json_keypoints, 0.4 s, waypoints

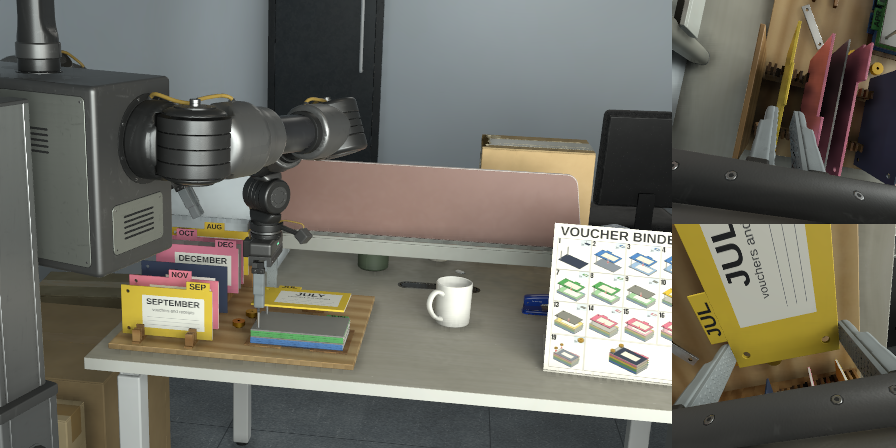R 546 -108 857, 0 0 -100, -96 -29 0, 104. L 709 170 954, 13 -45 -89, -96 -29 0, 14. Base. Camera -981 -974 1489, 87 41 -27, 43 -90 3
{"right": {"points": [546.2, -108.0, 976.9, 605.3, -90.5, 856.6, 486.2, -126.4, 857.2]}, "left": {"points": [693.2, 223.4, 1059.9, 692.9, 164.9, 953.7, 725.7, 174.9, 953.6]}, "base": [0.0, 0.0, 0.000]}

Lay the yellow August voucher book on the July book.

{"right": {"points": [546.5, -107.4, 972.8, 601.3, -91.4, 852.7, 491.2, -124.6, 853.0]}, "left": {"points": [692.9, 224.6, 1048.5, 693.2, 165.4, 942.6, 726.0, 175.5, 942.7]}}
